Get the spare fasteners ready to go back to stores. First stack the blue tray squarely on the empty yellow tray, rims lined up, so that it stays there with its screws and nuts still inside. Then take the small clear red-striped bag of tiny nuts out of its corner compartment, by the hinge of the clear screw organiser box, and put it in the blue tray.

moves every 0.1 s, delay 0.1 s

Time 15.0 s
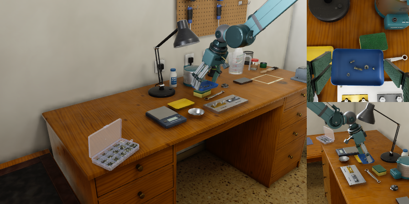C523 R566622597480593532584500554129e652459470

R466506471500498500500
R463508469500498500500
R462509470499498500500
R460510472499498500500
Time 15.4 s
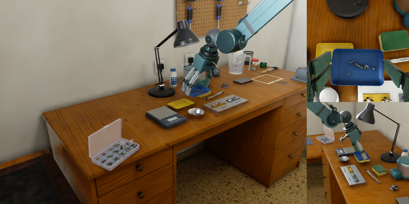C523 R551625584480592532583499556129e645459465

R463513482499498501500
R467518497499498501500
R475521508
R484518511
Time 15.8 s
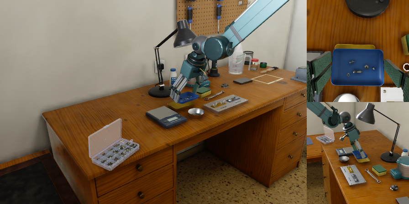C523 R535632578480593531582499557129e635465464

R493515508
R498514504
R500510501501500501519
R501505501500500500500
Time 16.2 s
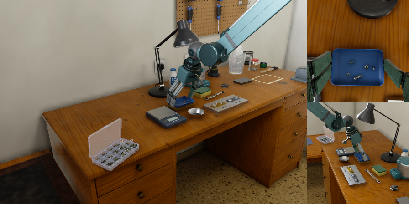C523 R532639581478593531582500558129e631473467

hold
hold
hold
hold
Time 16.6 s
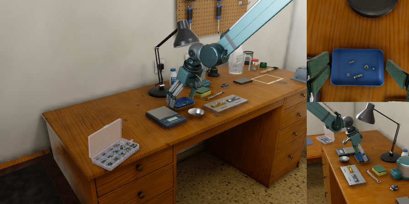C523 R532640581478593530582500558147e631473468

hold
hold
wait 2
R503490496
R508480491500500500516
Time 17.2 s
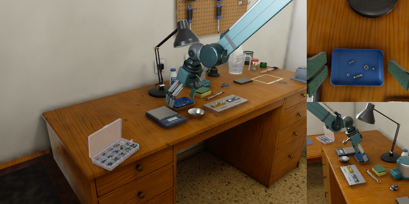C523 R532639581479593531582500558148e631473468

R515472483
R520471477
R524471473
R523476474
